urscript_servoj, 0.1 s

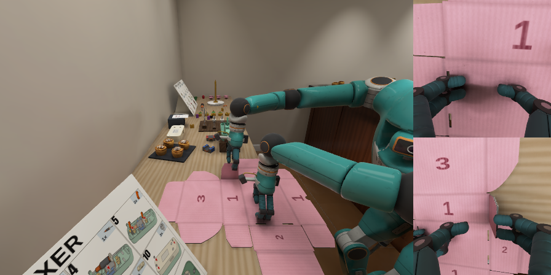R joints 98 38 -62 59 -98 84 -51, 652 -100 72, 10 14 -98, 4 -99 -14, 39, tips 0 -29 129, 12 25 128, -12 29 126. L joints 94 35 -68 76 -108 87 -30, 579 60 5, 10 4 -99, 0 -100 -4, 48, tips 0 32 130, 12 -33 132, -12 -33 132. Torso joints 420. Base. Camera 724 537 479, 4 -91 -40, -100 -3 -3
servoj([1.7158, 0.6652, -1.0780, 1.0382, -1.7105, 1.4606, -0.8845]) # right
rq_move(176) # right
set_thumb([0.000, -0.029, 0.129]) # right
set_index([0.012, 0.025, 0.128]) # right
set_middle([-0.012, 0.029, 0.126]) # right
servoj([1.6388, 0.6044, -1.1888, 1.3199, -1.8861, 1.5122, -0.5193]) # left
rq_move(157) # left
set_thumb([0.000, 0.032, 0.130]) # left
set_index([0.012, -0.033, 0.132]) # left
set_middle([-0.012, -0.033, 0.132]) # left
set_torso([0.420])
set_base([0.000, 0.000, 0.0000])

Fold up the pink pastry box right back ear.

servoj([1.7049, 0.5883, -1.0784, 0.9851, -1.7138, 1.4007, -0.8702]) # right
rq_move(182) # right
set_thumb([0.000, -0.030, 0.130]) # right
set_index([0.012, 0.029, 0.131]) # right
set_middle([-0.012, 0.021, 0.128]) # right
servoj([1.6339, 0.5940, -1.1977, 1.3026, -1.8965, 1.5006, -0.5224]) # left
rq_move(146) # left
set_thumb([0.000, 0.039, 0.135]) # left
set_middle([-0.012, -0.031, 0.134]) # left
set_torso([0.418])
set_base([0.000, 0.000, 0.0009])
